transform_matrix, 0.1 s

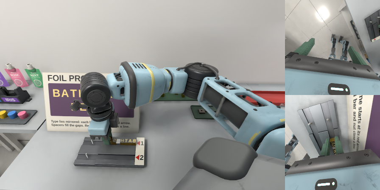R 487 -137 849, -1 1 -100, 75 -66 -1, 16. L 380 209 1106, -1 0 -100, 0 -100 0, 110. Base. Head -40 38. Camera 203 -56 1250, 60 -51 -61, -64 -76 0
right matrix: 0.664 0.748 -0.005 0.487 0.748 -0.664 0.010 -0.137 0.004 -0.011 -1.000 0.849; gripper: 0.016
left matrix: 1.000 0.001 -0.007 0.380 0.001 -1.000 0.001 0.209 -0.007 -0.001 -1.000 1.106; gripper: 0.110
base: 0.000 0.000 0.000
head: -0.701 0.660

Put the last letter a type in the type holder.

right matrix: 0.664 0.748 -0.005 0.487 0.748 -0.664 0.010 -0.139 0.004 -0.011 -1.000 0.843; gripper: 0.000
head: -0.699 0.659
